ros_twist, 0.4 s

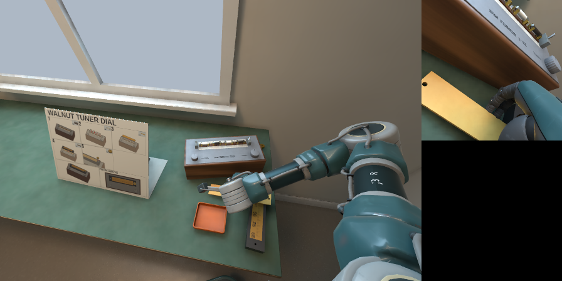R 381 -200 830, -8 -15 -99, 87 -49 0, 40, tips 15 20 124, 24 75 125, 6 75 125, -10 42 56, -22 42 51. Base. Camera 130 -24 1433, 66 -17 -73, -26 -97 0

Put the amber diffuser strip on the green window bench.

twist: {linear: {x: 0.000, y: 0.000, z: -0.007}, angular: {x: 0.00, y: 0.00, z: 0.00}}
gripper: {position: 0.046}
thumb: {thumb_x: -0.003, thumb_y: -0.034, thumb_z: 0.005}
index: {index_x: 0.000, index_y: 0.019, index_z: 0.003}
middle: {middle_x: 0.000, middle_y: 0.022, middle_z: 0.004}
ring: {ring_x: 0.000, ring_y: 0.000, ring_z: 0.000}
little: {little_x: 0.000, little_y: 0.000, little_z: 0.000}
cmd_vel: {linear: {x: 0.000, y: 0.000}, angular: {z: 0.000}}
